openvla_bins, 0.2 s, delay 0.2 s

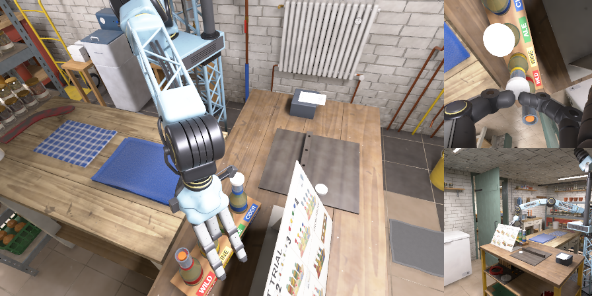R -51 189 601, -2 72 70, 58 57 -57, 3, tips 0 -16 157, 30 122 160, 0 10 159, -30 125 157. Base. Camera 776, -8 -67 -74

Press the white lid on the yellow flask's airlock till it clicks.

128 130 130 128 128 128 8 128 128 128 128 127 129 128 128 128 128 128 128 128 128 128
